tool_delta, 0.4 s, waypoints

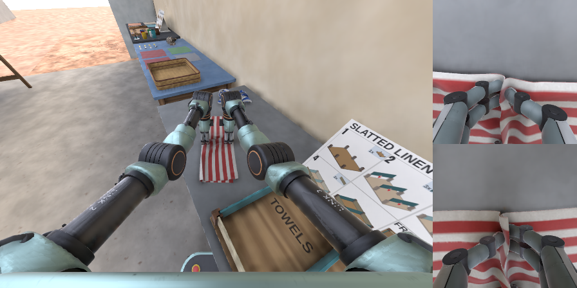R 60 556 525, 0 100 -4, 0 -4 -100, 0, tips 0 -8 143, 12 8 144, -12 8 144. L -56 556 524, 0 100 -4, -1 4 100, 0, tips 0 8 143, 12 -10 145, -12 -9 145. Base. Head 0 48. Camera 577, 0 74 67, 100 0 0

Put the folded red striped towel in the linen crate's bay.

R500501472500500500500t500522486i500482491m500482491 L501499472500500500499t500477486i500519491m500520491 B500500500
